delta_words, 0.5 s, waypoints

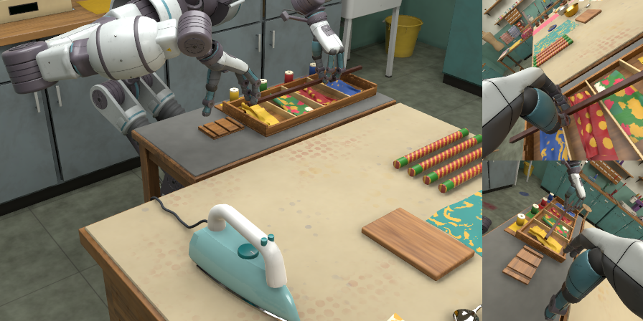R -30 680 1445, -1 100 1, 79 0 61, 119, tips 22 -13 152, 30 130 153, 6 130 155. L 270 734 1758, 2 100 -3, -62 3 79, 6, tips 23 -43 153, 33 -68 154, 7 -70 154. Base. Camera 808, 0 51 86, 100 0 0

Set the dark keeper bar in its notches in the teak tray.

R right 1t500501500i500501500m500499500 L left 20 down 8 near 1 tipaway 0 close 6t504470489i496522490m500509496 B500500500
